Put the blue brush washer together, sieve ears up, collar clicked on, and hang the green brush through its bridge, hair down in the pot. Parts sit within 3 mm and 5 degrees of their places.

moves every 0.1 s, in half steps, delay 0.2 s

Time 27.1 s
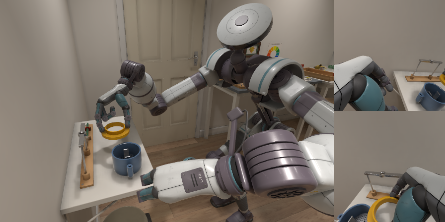C525 R449587406523579443407500463048t521512654i522605655m509556578e478617534 L495584336472571565592500540036t521470654i530414655m506414655e639582339

R538508440e494474472
R532508450e504490468
R522510468
R514506480
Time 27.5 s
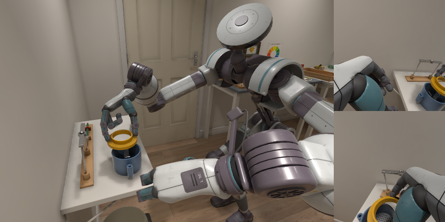C525 R458588392522579443407500463048t521512654i522605655m509556578e477612528 L495584336472571565592500540036t521470654i530414655m506414655e639582339

hold
R502502498
hold
R500500500
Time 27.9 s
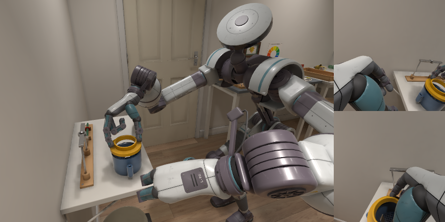C525 R461589389522579443407500463048t521512654i522605655m509556578e478612526 L495584336472571565592500540036t521470654i530414655m506414655e639581339

R498500500500500498500
R494502498502500492500
R490506496504500484500
R488508496506500480500
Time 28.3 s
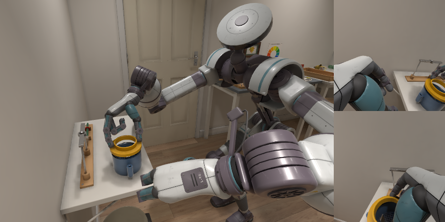C525 R460589389523579443407501463049t521512654i522605655m509556578e478612525 L495584336472571565592500540036t521470654i530414655m506414655e639581339

R488508496506500482500
R492510496504500490500
R494512498
R500512500
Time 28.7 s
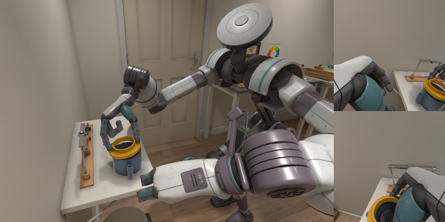C525 R458591388533578446408514464049t521512654i522606655m509556578e478611522 L495584336472571565592500540036t521470654i530414655m506414655e639581339

R502510502
R504506502
R506504504
R508504504
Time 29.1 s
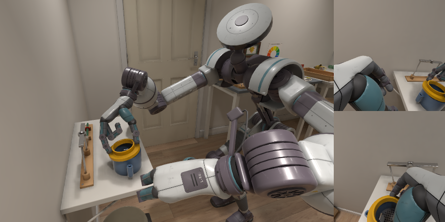C525 R458593388533578446408514464049t521512654i522606655m509556578e479612523 L495583336472571565592500540036t521470654i530414655m506414655e639581339

R510504504500500500500
R512510504496500512500
R512516504490500524500e502524530
R510522504492500518500
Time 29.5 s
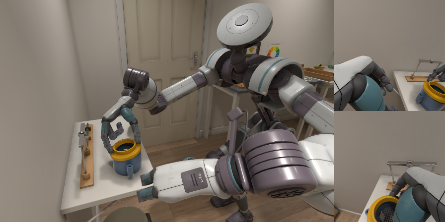C525 R460593388532578446408513464049t522511654i522606655m509556578e479614524 L495584336472571565592500540036t521470654i530414655m506414655e639581339

R504526502498500506500
R500532500
R500536498
R500536496
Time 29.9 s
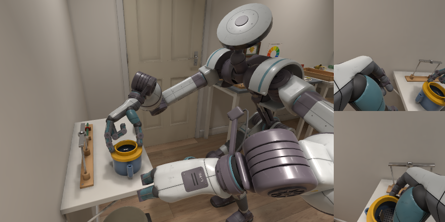C525 R461595389523578441407500464049t525512654i524606655m509556578e479617528 L495583336472571565592500540036t521470654i530414655m506414655e639582339

R502534496504500498500
hold
R502532496
R500520494
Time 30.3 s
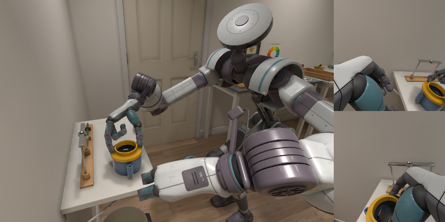C525 R461595389523577441407499463048t527513654i524607655m509556578e480618529 L495583336472571564592500540036t521470654i530414655m506414655e639582339

R500508494
R500498496
R500490498
R500486500
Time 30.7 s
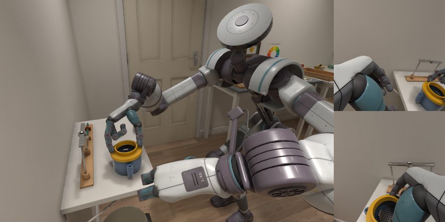C525 R461595389523578441407500463049t525512654i523607655m509556578e479617527 L495583336472571565592500540036t521470654i530414655m506414655e639582339

R500484500
hold
R502490502
hold
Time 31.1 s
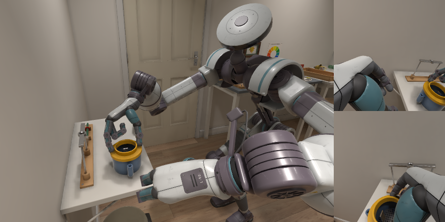C525 R461593389523578442407501463049t521512654i521607655m509556578e479615526 L495584336472571565592500540036t521470654i530414655m506414655e639582339

hold
hold
hold
hold
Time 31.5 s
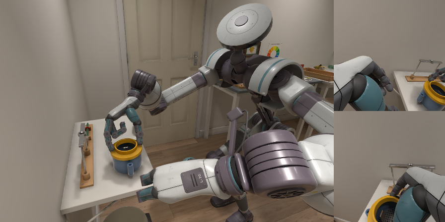C525 R461593389524578442407501463049t521512654i521607655m509556578e479615526 L495584336472571565592500540036t521470654i530414655m506414655e639582339

R500498500
R500500500
R500502502
R500502502 L498500502
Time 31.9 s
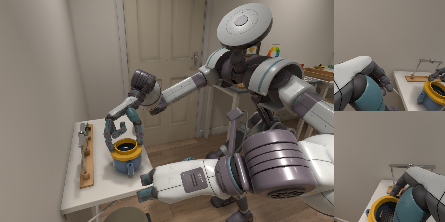C525 R461593389523578442407501463049t521512654i521607655m509556578e479615526 L495584336472571565592500540036t521470654i530414655m506414655e639582339

R500502502 L486496512496500498500
Rt503534495 L472490524490500496500
R500500502t502525497i503474498m500499503 L448484542482502492500
R500498502t501508499i501491500m500498509 L428480556476502490500
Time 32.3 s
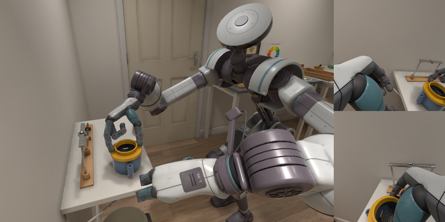C525 R461594389523578442407501463050t521511654i521607655m509556578e479616527 L493583337472572563592500540036t521470654i530414655m506414655e635583339

Rt501495500i500502500m500499509 L414476568470502490500
R500496502t501498500i499500500m500500508 L410474572468502488500e380496506
R500488504t502494500i500504500m500501507 L408474574468502488500e370488512
R498482508t500494499i500507499m500500505 L408474572468502488500e372480518
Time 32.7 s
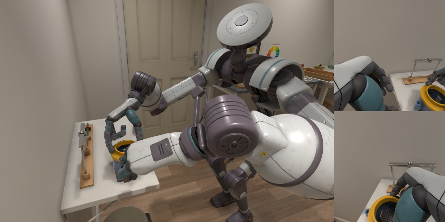C525 R461594389523578442407501463051t521510654i522607655m509554587e479616527 L478580348479584550592500539036t521470654i530414655m506414655e613585339

R494474518i500506500 L408478572468502488500
R492466532t500502500i500499500 L408476574468502490500
R488468554498500498500t500507500i500492500e486492542 L408476576468502490500
R486474574496502498500t500510500i500489500e488502562 L408476574468502488500
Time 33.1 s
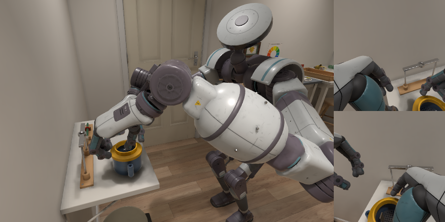C525 R460589391523578442407501463060t521503653i521614655m509554593e478614528 L459575362488595530593500537036t522470654i530414655m506414655e585580344

R482480590494502498500t500511500i500489500e492512576 L412478572470502488500
R484484594494500498500t500511500i500489500e496516580 L420482566472502490500
R482484596494500498500t500511500i500489500e498514582 L438488550478502494500
R484482594494502498500t500509500i501489500e500512582 L460492532486500496500
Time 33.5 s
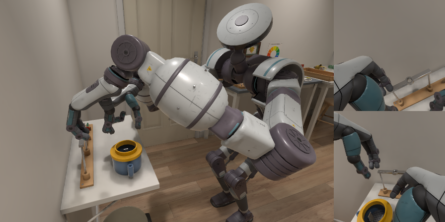C525 R457584408523576439406500465042t521515653i521601655m509554593e476615543 L440571376497600509593499536036t522470654i530414655m506414655e560571355

R484484594496502498500t500509500i501489500 L482496514492500498500
R484484594496500498500t500509500i501489500
R484484592496500498500t500509500i501495500
R484486584496500498500t500499500i500499500
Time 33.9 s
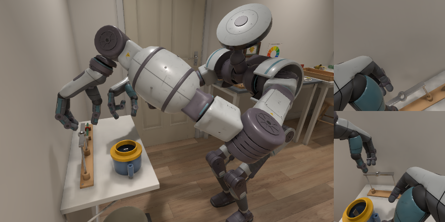C525 R453580428523573436406500466024t521526653i522587655m509554593e476618561 L433569382501600500594499535036t522470654i530414655m506414655e553567359

R486490564496500498500t501506498i502491498m500500499
R490492542t500499500i500499500m499500500
R496498520500500498500t500503500i500499500m500500501
Rt500502501m500500501
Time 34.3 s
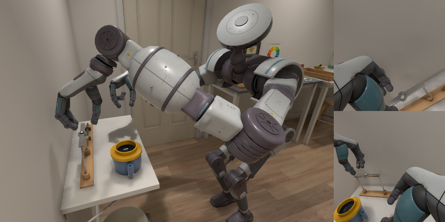C525 R450577444524571433406499466014t522532652i524580654m509554592e479619573 L433569382500600500594500535036t522470654i530414655m506414655e554568359

Rt501510498i501490498m500500498
Rt500500501i499500500m500500499
Rt500502500i500499500 L498502500
Rt499497501i499506501m500500501 L494508504
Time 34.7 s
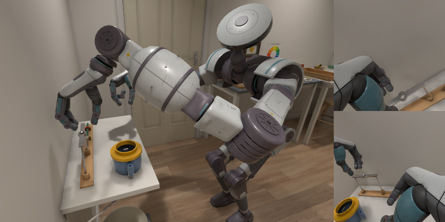C525 R450577445524571433406500466007t522537652i524576654m508554592e479619573 L433569382500600500594500535036t522470654i530414655m506414655e554568359

Rm500500501 L490518510
L482530516500502500500
L478538520
L482538518
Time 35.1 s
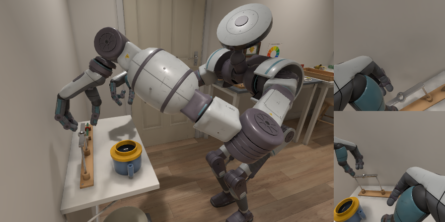C525 R450577445524571434406500466012t522535653i523581654m509554593e479619573 L431572383500600500594500535036t522470654i530414655m506414655e552569360

L490534512t500497500i500502500m500502500e500514502
L496524504t500494500i500505500m500506500e504506498
L500516500t500494500i500505500
Lt500495500i500505500m500506500
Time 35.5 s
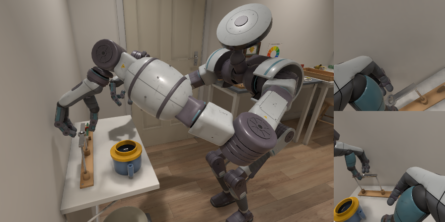C525 R450577445524571434406500466012t521535653i523581655m509554593e479619573 L428579386500600500594500534033t522469654i530415655m506415655e551572361

Lt500495500i500505500m500506500
Lt500495500i500505500m500506500
Lt500495500i500506500m500506500
Lt500498499i500501499m500502499
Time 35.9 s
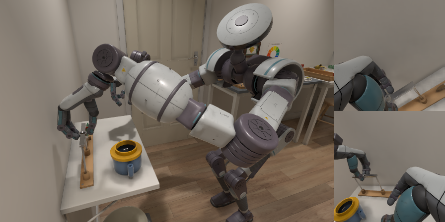C525 R450577445524571434406500466012t521535653i523581655m509554593e479619573 L428581386500600500594500534020t522462654i530421655m506422655e552573361

Lt500492497i500504498m500502498
Lt501486496i500506498m500503498
Lt501484496i500508498m500505498
Lt501488497i500507498
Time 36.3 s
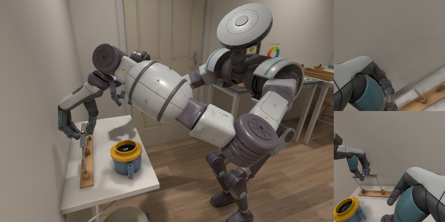C525 R450577445524571434406500466012t521535653i523581655m509554593e479619573 L428581386500600500594500534018t522461653i530423654m505423655e552573361

Lt500491497i500506498m501505498
L500498500
L500490500
L500478500i499505499
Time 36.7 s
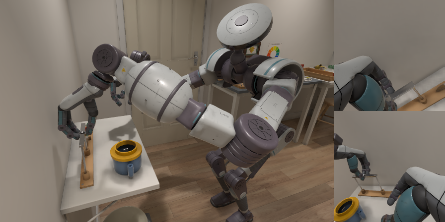C525 R450577445524571434406500466012t521535653i523581655m509554593e479619573 L428581386500600500594500534016t522460653i530424654m506423655e552573361

L500462500
L502446502
L508434502t500489497i500506498
L516428500t501488497i500507498m500506498
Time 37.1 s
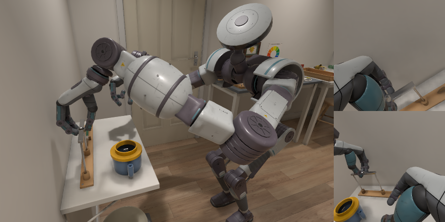C525 R450577445524571434406500466012t521535653i523581655m509554593e479619573 L428574386500600500594500534016t522460653i530424655m506423655e550569362

L536430498502502498500t501487496i500508497e510466492
L556442498502502496500e526468480
L576462498
L588482502502500496500i499507498m501507497
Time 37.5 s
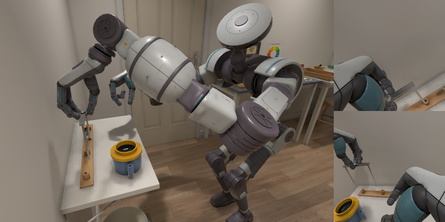C525 R450577445524571433406500466012t521535653i523581655m509554593e479619573 L435560386501600501594499534016t522460653i531425654m505423655e552562360

L592496500502502494500
L590506500
L576518500
L556524502502500496500
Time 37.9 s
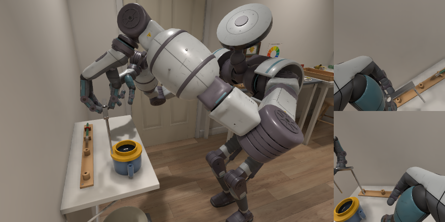C525 R450577445524571433406500466012t521535653i523581655m509554593e479619573 L454558386503600501594497533016t522460653i530424654m506423655e564564353

L532526502e528510486
L514522502
L504512500
hold
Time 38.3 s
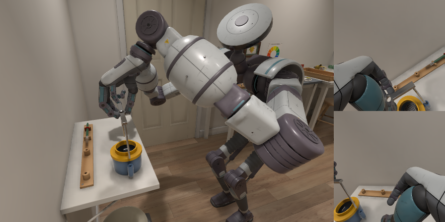C525 R450577445524571433406500466012t521535653i523581655m509554593e479619573 L462563387504600502594495533016t522460653i530424654m506423655e571567349

hold
hold
R488504506 L500502502
R472510512498500502500 L500504502498498502500
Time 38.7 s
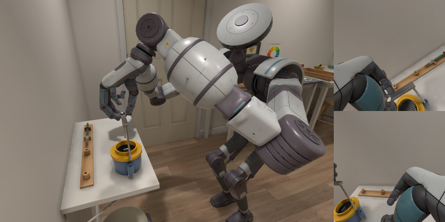C525 R450577445524571434406500466012t521535653i523581655m509554593e479619573 L462563387505600502594495533016t522460653i530424654m506423655e571567349

R450520520498500504500 L500510504498496504500
R432528526498500504500 L500512506496496506500
R420534532498502504500 L500516504498496506500
R416536534496502504500 L500518502
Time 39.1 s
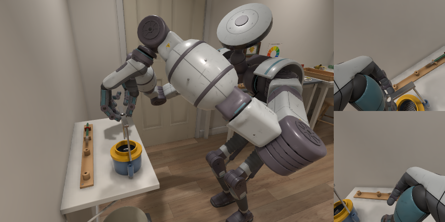C525 R440581449523571433406498466012t521535653i523581655m509554593e480620577 L462565388502600500594498535016t522460653i530424654m506423655e572569349

R416536534496500504500e510506530 L500518502
R416536534498500506500 L500516500498500500500
R416534536498502506500 L500516500
R416534534496502504500 L500512500
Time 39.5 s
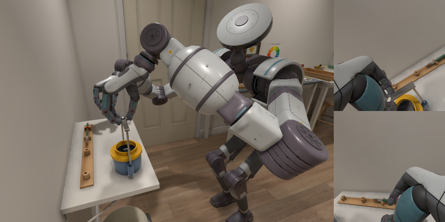C525 R422589456521570432406494466012t521535653i523581655m509554593e482622583 L462569388501600500593499536016t522460653i530424654m506423655e573571348

R418532534496502504500 L500510500
R426532530498502506500
R444524524 L500502500
R462516516
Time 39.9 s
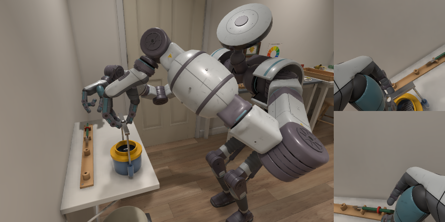C525 R405595463518569430406491467012t521535653i523581655m509554593e483622585 L462572388501600499593499536016t522460653i530424654m506423655e573572348

R482506506
R496502500500500502500
R500500500
hold
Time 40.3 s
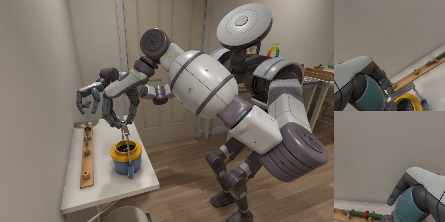C525 R400598464517569430406490467012t521535653i523581655m509554593e483622584 L462572388501600499593499536016t522460653i530424654m506423655e573572348

R500500500
R502504492 L500502500t500488497
R502510482 L500508500
R504520468 L500516500500498500500
R504526456 L500520500
